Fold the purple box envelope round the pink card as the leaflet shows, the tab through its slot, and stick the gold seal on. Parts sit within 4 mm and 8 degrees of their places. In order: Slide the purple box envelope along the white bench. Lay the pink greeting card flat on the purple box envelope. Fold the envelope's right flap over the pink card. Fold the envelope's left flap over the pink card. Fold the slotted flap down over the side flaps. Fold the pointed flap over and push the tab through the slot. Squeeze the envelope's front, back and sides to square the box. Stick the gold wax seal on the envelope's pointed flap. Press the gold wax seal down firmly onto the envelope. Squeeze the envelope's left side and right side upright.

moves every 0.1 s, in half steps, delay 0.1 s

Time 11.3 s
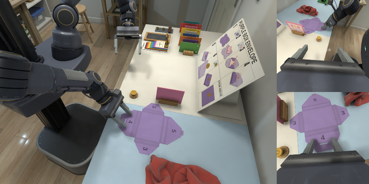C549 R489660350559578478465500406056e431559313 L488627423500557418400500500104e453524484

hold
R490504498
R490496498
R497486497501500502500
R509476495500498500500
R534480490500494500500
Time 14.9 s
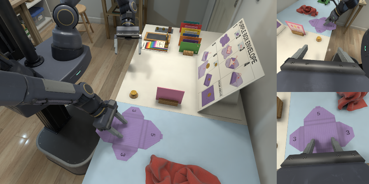C549 R485659337560579486477500403056e418555303 L488627423500557418400500500104e453524484

R513452523498500494500
R528450544498500488500
R543458565497500484500
R554468578496498483500
R556476581496498483500
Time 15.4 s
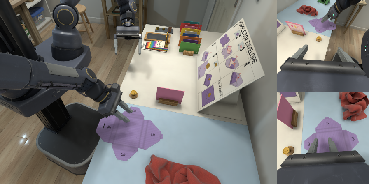C549 R493648348566573485477500403035e421550309 L488627423500557418400500500104e453524484

R557476582496500480500
R555476582496500480500
R553474583495498481500
R552474579496498483500
R544478570497500484500
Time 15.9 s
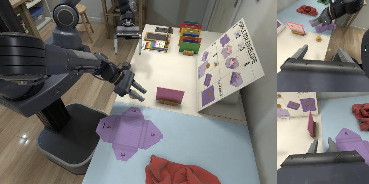C549 R508641371578560483478500402035e437556323 L488627423500557418400500500104e453524484

R533484550497500487500
R522488533497498490500
R511492517
hold
hold
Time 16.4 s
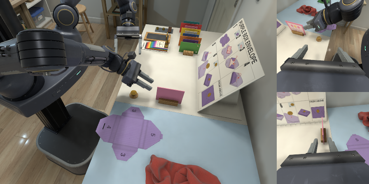C549 R516638381583553482479500402035e443560334 L488627423500557418400500500104e453524484

hold
R507506496
R521514493
R534522490500502500500
R541526490
R539528491
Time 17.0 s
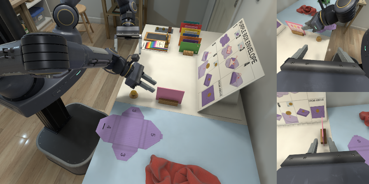C549 R520641380583553481478500402035e445563334 L488627423500557418400500500104e453524484

R536526491
R529518491
R521512493
R509504495
hold
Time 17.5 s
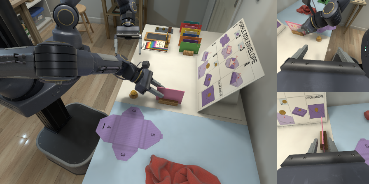C549 R530648378583553481478500402035e448569336 L488627423500557418400500500104e453524484

R497498500
hold
R497498500502500499465
hold
R497500500500500500500
hold
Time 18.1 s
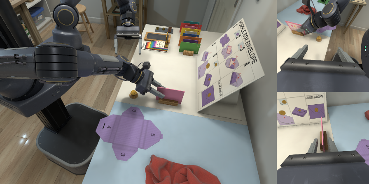C549 R530648378583553482478500402021e448570336 L488627423500557418400500500104e453524484

hold
hold
R499494498 L497498497
R499480498 L497498487498504494500
R496464498502498499500 L496498473496510485500
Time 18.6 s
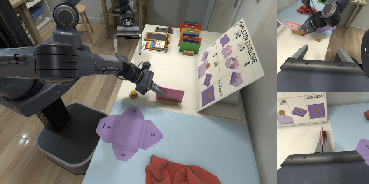C549 R530647378583553481478500402002e448570336 L488627423500557418400501500104e453524484

R482458491506490501500 L493500457492514478500
R468460483510482502500 L491500445490518472500
R453472474514476504500 L490500444490520469500
R445482470517470504500 L491500442490520469500
R441488466517468504500 L491500442490520469500e535528508
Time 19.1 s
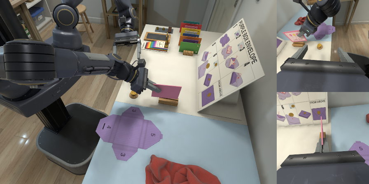C549 R521638373583556501495509401002e436560320 L487627409499550413405527516104e460529484

R441490469517468504500 L491500442490520469500e536530506
R439490470518468506500 L491500445489520470500
R439490467519468505500 L491498442489520470500
R438490466518468503500 L491498442490520469500
R438492468517468504500 L491500445490520469500
